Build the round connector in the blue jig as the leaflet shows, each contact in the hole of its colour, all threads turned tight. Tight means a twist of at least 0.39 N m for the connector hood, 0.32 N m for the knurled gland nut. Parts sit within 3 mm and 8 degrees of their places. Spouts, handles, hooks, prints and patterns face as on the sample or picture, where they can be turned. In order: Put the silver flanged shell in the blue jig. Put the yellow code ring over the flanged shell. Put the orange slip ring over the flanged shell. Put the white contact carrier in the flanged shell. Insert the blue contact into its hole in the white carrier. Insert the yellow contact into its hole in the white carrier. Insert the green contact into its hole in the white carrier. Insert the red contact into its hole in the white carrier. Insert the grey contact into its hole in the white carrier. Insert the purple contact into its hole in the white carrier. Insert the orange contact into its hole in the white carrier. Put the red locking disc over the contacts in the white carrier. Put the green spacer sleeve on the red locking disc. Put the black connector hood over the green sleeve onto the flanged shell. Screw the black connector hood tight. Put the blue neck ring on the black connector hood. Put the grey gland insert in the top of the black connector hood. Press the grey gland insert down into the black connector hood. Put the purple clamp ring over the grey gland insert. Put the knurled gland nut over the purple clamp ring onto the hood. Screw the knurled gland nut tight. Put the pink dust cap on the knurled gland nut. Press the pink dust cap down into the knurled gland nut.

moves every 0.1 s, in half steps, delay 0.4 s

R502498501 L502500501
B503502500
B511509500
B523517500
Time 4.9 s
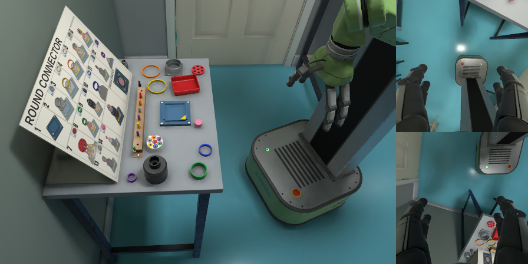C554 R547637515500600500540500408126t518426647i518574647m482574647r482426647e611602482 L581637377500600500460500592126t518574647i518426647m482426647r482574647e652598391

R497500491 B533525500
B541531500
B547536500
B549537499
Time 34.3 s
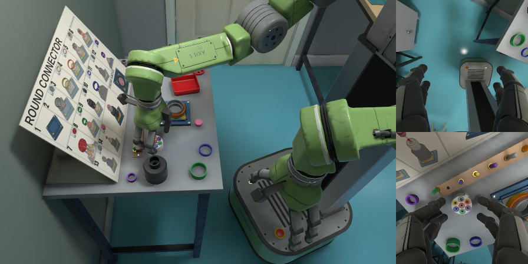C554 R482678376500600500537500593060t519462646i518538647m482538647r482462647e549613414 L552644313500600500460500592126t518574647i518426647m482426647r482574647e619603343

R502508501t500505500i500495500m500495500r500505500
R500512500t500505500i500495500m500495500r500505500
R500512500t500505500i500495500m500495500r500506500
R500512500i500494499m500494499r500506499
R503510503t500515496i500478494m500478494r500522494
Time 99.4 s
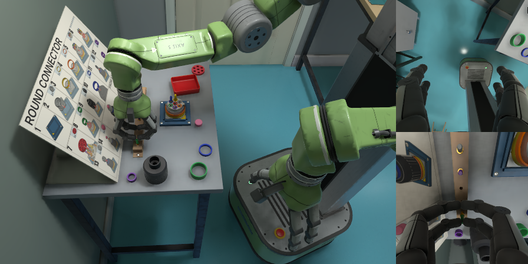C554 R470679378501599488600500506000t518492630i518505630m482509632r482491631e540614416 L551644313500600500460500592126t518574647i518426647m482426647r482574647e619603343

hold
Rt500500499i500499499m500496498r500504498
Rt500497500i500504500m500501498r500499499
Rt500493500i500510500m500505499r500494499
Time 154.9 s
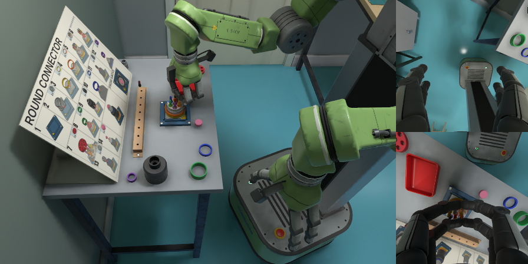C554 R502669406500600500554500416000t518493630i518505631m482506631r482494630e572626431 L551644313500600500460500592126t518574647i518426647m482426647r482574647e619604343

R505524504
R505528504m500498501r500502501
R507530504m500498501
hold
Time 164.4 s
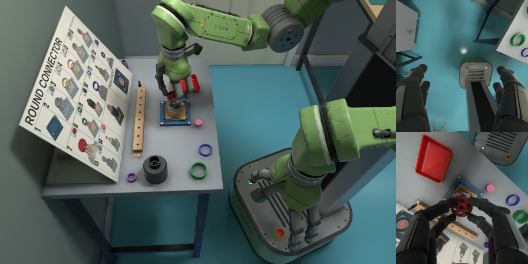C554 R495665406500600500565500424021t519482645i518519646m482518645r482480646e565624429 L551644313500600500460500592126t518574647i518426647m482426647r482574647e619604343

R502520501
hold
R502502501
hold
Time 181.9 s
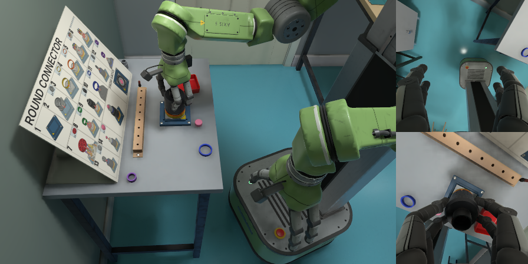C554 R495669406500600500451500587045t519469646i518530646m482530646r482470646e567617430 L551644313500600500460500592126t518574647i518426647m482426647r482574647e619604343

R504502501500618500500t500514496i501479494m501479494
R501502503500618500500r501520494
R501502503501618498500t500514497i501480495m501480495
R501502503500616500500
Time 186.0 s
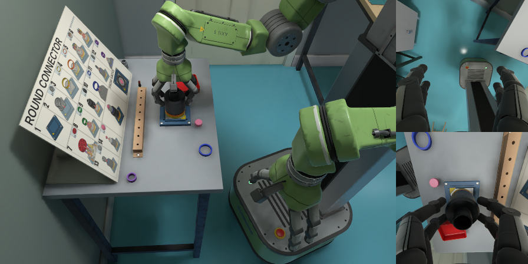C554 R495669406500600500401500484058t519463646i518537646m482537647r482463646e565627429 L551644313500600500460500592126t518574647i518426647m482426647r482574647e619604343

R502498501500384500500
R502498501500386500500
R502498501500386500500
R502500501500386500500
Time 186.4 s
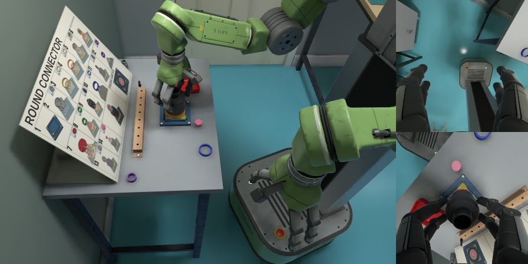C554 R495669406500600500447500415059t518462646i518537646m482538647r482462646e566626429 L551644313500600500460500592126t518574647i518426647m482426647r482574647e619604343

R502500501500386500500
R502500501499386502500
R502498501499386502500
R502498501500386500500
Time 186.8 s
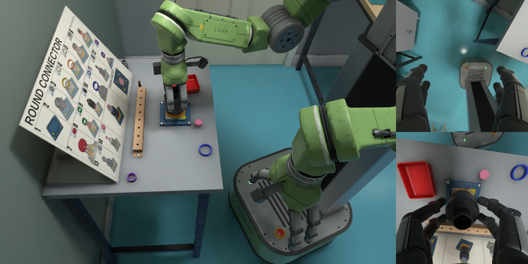C554 R495669406500600500530500405059t518462646i518537646m482538647r482462646e566625429 L551644313500600500460500592126t518574647i518426647m482426647r482574647e619604343

R502498501500386500500
R502498501500386500500
R502498501499386502500
R502500501499386502500
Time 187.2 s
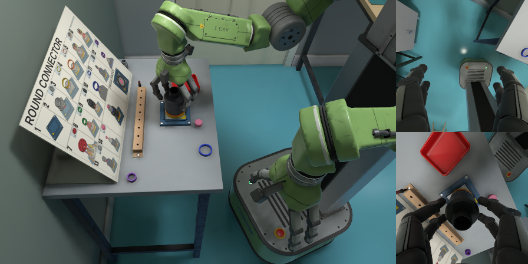C554 R495669406500600500592500460059t518462646i518537646m482538647r482462646e566623430 L551644313500600500460500592126t518574647i518426647m482426647r482574647e619604343

R502500501500386500500
R502498501500386500500
R502498501499386502500
R502498501500386500500
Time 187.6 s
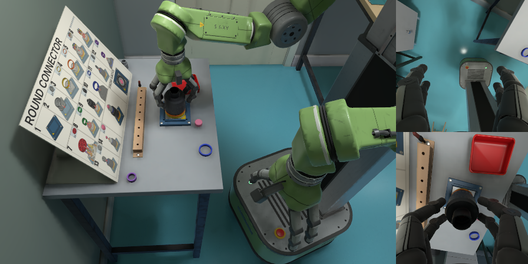C554 R495669406500600500590500543059t518462646i518537646m482538647r482462646e567620430 L551644313500600500460500592126t518574647i518426647m482426647r482574647e619604343

R502498501500386500500
R502500501500392500500
R501500503500418500500
R502498501500448500500
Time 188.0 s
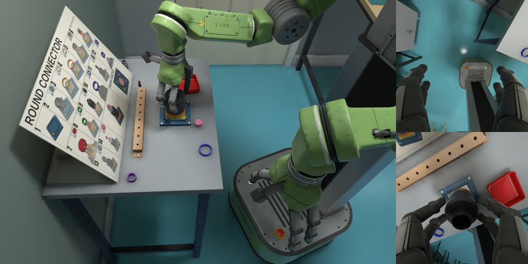C554 R495669406500600500527500596059t518462646i518537646m482538647r482462646e567618430 L551644313500600500460500592126t518574647i518426647m482426647r482574647e619604343

R502498501499476502500
R502498501500492500500
hold
hold
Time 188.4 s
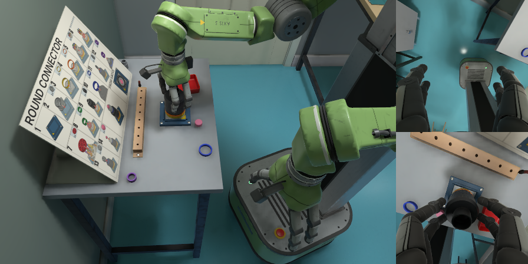C554 R495669406500600500453500589059t518462646i518537646m482538647r482462646e567615430 L551644313500600500460500592126t518574647i518426647m482426647r482574647e619604343

R500502500499504502500t500503500i500497500m500497500r500503500
R502502501499506502500t500505500i500495500m500495500r500505500
R502500501500514500500
R502500501500526500500t500505500i500495500m500495500r500505500
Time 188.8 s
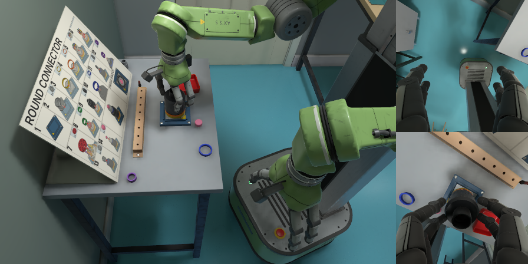C554 R495669406500600500443500582059t518462646i518537646m482538647r482462646e567615430 L551644313500600500460500592126t518574647i518426647m482426647r482574647e619604343

R502500501500544500500t500499500i500495500m500495500r500505500
R502498501500562500500i500501500m500495500
R502500501500586500500t500503500i500497500
R502500501500606500500t500510499i500489498m500489498r500511498
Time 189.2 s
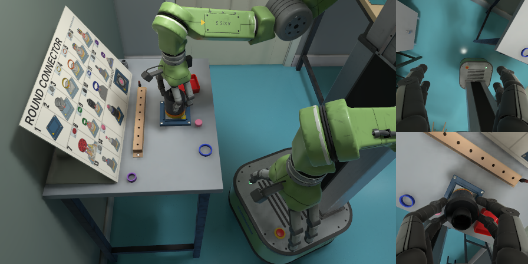C554 R495669406500600500448500585052t518466646i518534647m482534647r482466646e568615430 L551644313500600500460500592126t518574647i518426647m482426647r482574647e619604343

R502498501500618500500t500515497i500480495m500482495r500519495
R502500501500620500500t500515496i500479494m500479494r500521494
R501498503500618500500
R501498503500618500500
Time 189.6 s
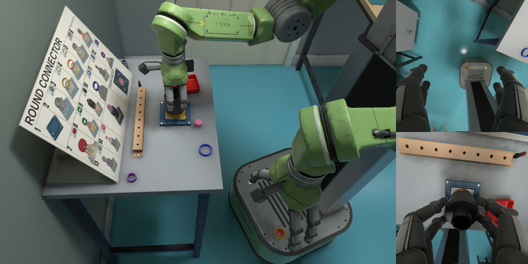C554 R495670406500600500492500600051t518466647i518533647m482532647r482467647e567617430 L551644313500600500460500592126t518574647i518426647m482426647r482574647e619604343

R502498501500620500500
R502498501500620500500
R502498501500620500500
R502498501502620501500
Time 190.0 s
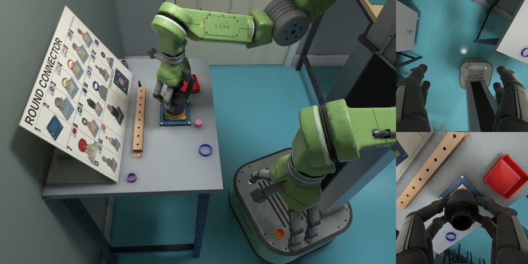C554 R495670406500600500571500570046t519469646i518531646m482530646r482469646e567619430 L551644313500600500460500592126t518574647i518426647m482426647r482574647e619604343

R502498501500620500500
R501498503500618500500
R501498503500618500500
R502500501500618500500
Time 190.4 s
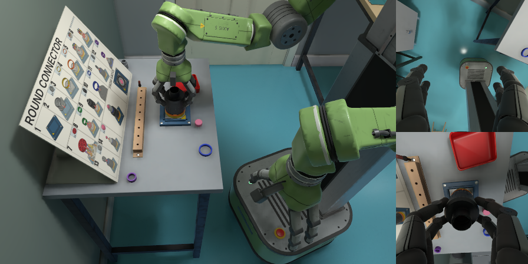C554 R495670406500600500599500488046t519469646i518531646m482530646r482469646e567622430 L551644313500600500460500592126t518574647i518426647m482426647r482574647e619604343

R502500501500618500500
R502498501500620500500
R502498501500620500500
R502498501500620500500
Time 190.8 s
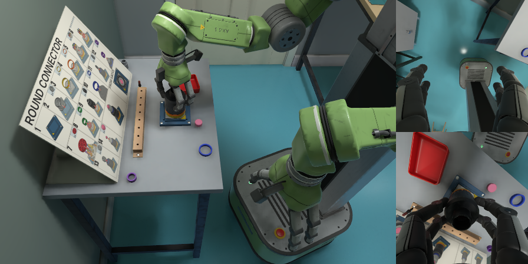C554 R495670406500600500553500415046t519469646i518531646m482530646r482469646e566624430 L551644313500600500460500592126t518574647i518426647m482426647r482574647e619604343

R502498501500618500500
R502498501500618500500
R502498501500620500500
R502498501500618500500
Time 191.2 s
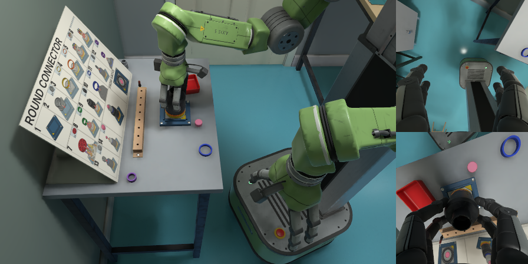C554 R495670406500600500468500405046t519469646i518531646m482530646r482469646e566626429 L551644313500600500460500592126t518574647i518426647m482426647r482574647e619604343

R502498501500618500500
R502498501500614500500
R502498501500592500500
R504498501500564500500
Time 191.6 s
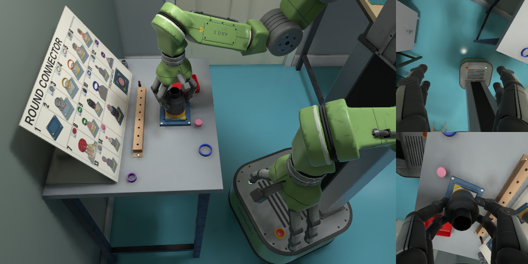C554 R495670406500600500406500466046t519469646i518531646m482530646r482469646e565627429 L551644313500600500460500592126t518574647i518426647m482426647r482574647e619604343

R502498501500532500500
R502498501
hold
hold
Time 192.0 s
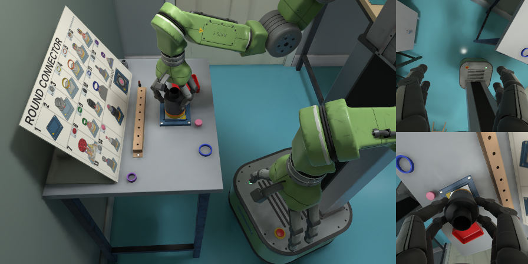C554 R495670406500600500410500543046t519469646i518531646m482530646r482469646e565628429 L551644313500600500460500592126t518574647i518426647m482426647r482574647e619604343

R502496501t500507499i500490498m500490498r500510498
Rt500499500i500499500m500499500r500501500
R502496501i500501500m500501500r500499500
R502496501499496502500t500499500i500501500m500501500r500499500
R502496501500478500500t500498500i500502500m500502500r500498500
R502496501500454500500t500498500i500502500m500502500r500498500
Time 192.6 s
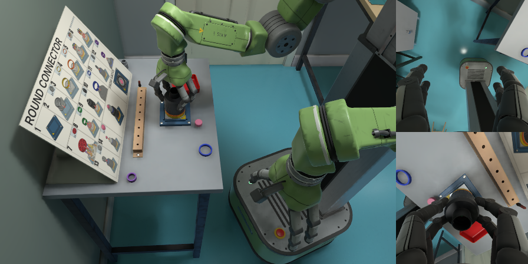C554 R495670406500600500417500556048t519468647i518532646m482531647r482468646e565628429 L551644313500600500460500592126t518574647i518426647m482426647r482574647e619604343

R502498501500424500500t500495500i500504500m500506500r500495500
R502500501500400500500r500496500
R502500501500388500500t500498500m500504500r500497500
R502500501500386500500r500499500
R502500501500384500500
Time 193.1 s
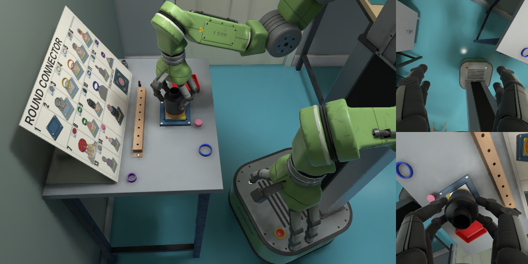C554 R495669406500600500409500540053t519465647i518534647m482533647r482466646e565628429 L551644313500600500460500592126t518574647i518426647m482426647r482574647e619604343

R502498501500386500500
R502498501500386500500
R502500501500386500500
R502498501500386500500
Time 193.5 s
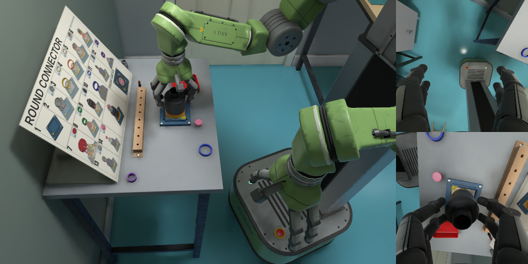C554 R495670406500600500407500463059t519462647i518537647m482538647r482462646e565627429 L551644313500600500460500592126t518574647i518426647m482426647r482574647e619604343

R502498501500384500500
R502498501500386500500
R502498501500386500500
R502498501500386500500
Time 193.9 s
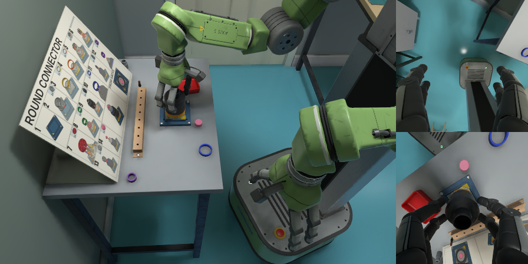C554 R495670406500600500467500406059t519462647i518537647m482538647r482462646e566626429 L551644313500600500460500592126t518574647i518426647m482426647r482574647e619604343

R502500501500386500500
R500498500499386502500
R502498501499386502500
R502498501500386500500
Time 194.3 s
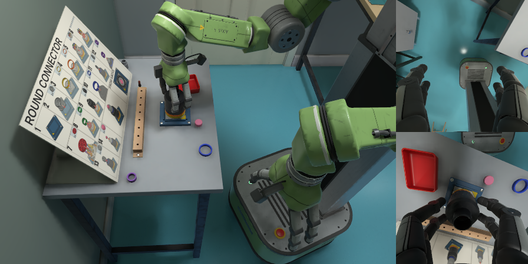C554 R495670406500600500550500413059t519462647i518537647m482538647r482462646e566624429 L551644313500600500460500592126t518574647i518426647m482426647r482574647e619604343

R502500501500386500500
R502498501500386500500
R502498501500386500500
R502498501499386502500
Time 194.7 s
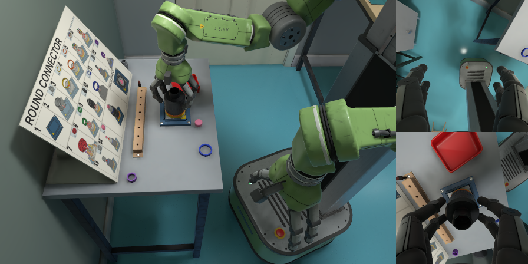C554 R495670406500600500598500481059t519462647i518537647m482538647r482462646e567622430 L551644313500600500460500592126t518574647i518426647m482426647r482574647e619604343

R502500501499386502500
R502498501500386500500
R502498501500386500500
R502498501500386500500
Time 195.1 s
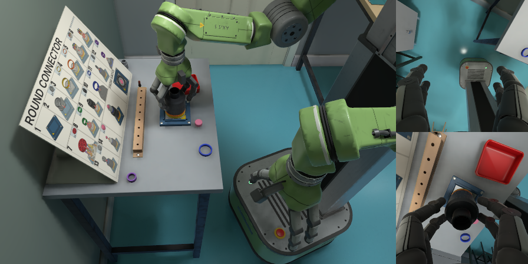C554 R495670406501600500579499561059t519462647i518537647m482538647r482462646e567620430 L551644313500600500460500592126t518574647i518426647m482426647r482574647e619604343

R502500501500392500500
R502500501500418500500
R500498500499448502500
R502498501500474500500
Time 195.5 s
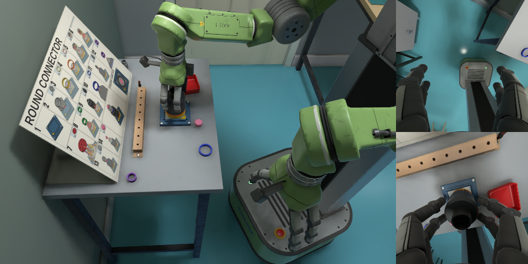C554 R495670406500600500506500600059t519462647i518537647m482538647r482462646e567617430 L551644313500600500460500592126t518574647i518426647m482426647r482574647e619604343

hold
hold
hold
R502500501499502502500t500505500i500495500m500495500r500505500
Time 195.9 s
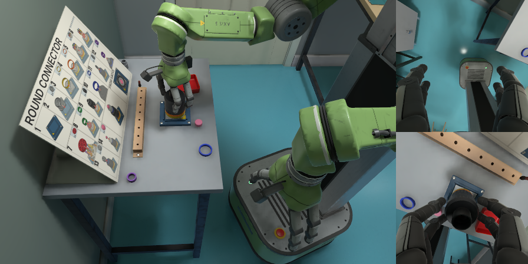C554 R495670406500600500447500585059t519462647i518537647m482538647r482462646e568615430 L551644313500600500460500592126t518574647i518426647m482426647r482574647e619604343

R502502501499506502500
R502502501500516500500t500505500i500495500m500495500r500505500
R500498500500526500500t500505500i500495500m500495500r500505500
R502498501500542500500t500505500i500501500m500495500r500500501
R502500501500562500500t499500500i500501500m500499500r500499500
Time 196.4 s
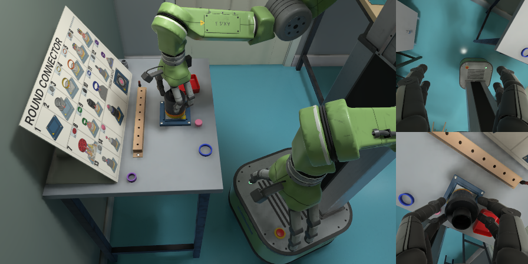C554 R495670406500600500444500583058t519463647i518537647m482537647r482463646e568615430 L551644313500600500460500592126t518574647i518426647m482426647r482574647e619604343

R501500503500588500500t500505498i500491498m500492498r500508498
R501500503500608500500t500511497i500483496m500484496r500516496
R502500501500616500500t500516496i500478495m500479494r500522495
R502498501500618500500i500480495r500521495
